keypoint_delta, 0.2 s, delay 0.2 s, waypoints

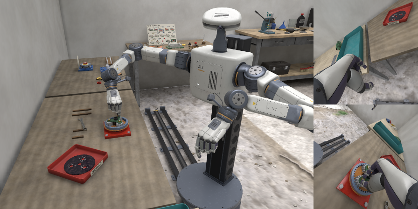R -221 623 1171, 0 100 1, 34 1 -94, 0, tips 15 35 124, 16 56 125, 7 44 66, -10 41 59, -21 41 54. L 180 542 714, 0 100 0, 84 0 54, 32, tips 15 -14 124, 15 -79 126, 6 -43 74, -9 -40 66, -21 -39 60. Base. Camera 705, 0 44 90, 100 1 0

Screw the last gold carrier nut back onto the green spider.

R500504503508500504495500492t501505499i501494498m500500500r500500501l500500500 L499500500504500502497501497t500501500i500500500m500500500r500500500l500500500 B500500500
